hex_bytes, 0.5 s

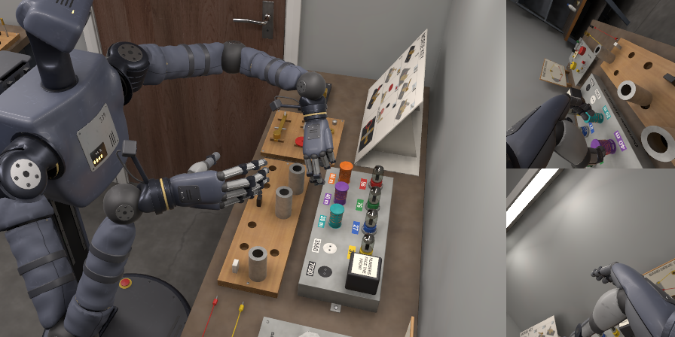R -30 686 781, 62 14 77, 77 -29 -57, 96, tips 15 -12 123, 21 106 124, 4 106 125, -13 107 122, -28 104 102. L 174 966 1060, 33 94 -7, 22 0 98, 56, tips 15 -12 124, 24 -82 125, 6 -82 125, -10 -41 63, -22 -39 57. Base. Camera 1072, 0 67 74, 100 0 0

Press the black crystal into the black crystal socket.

8008008008008008000008008008008008008008008008008008008008008008009047CD79882480D8696B480080080080080080080080080080180C8247FD801812800800800
